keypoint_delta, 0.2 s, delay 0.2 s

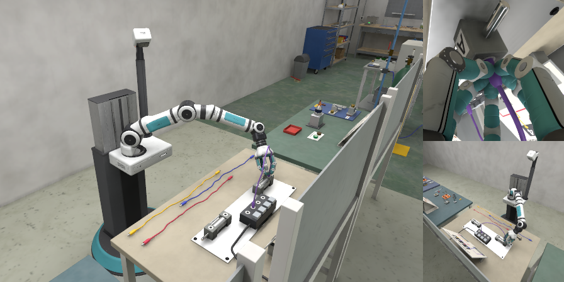R 347 928 1427, 25 75 -61, 28 -66 -70, 11, tips 0 -13 140, 12 -2 146, 10 10 145, -10 9 146, -12 -3 146. Base. Camera 1009, 2 46 89, 100 -3 0

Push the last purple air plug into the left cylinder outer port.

R502495495501499499495514514t500506497i474507481m483482484r518481483l526508481 B500500500
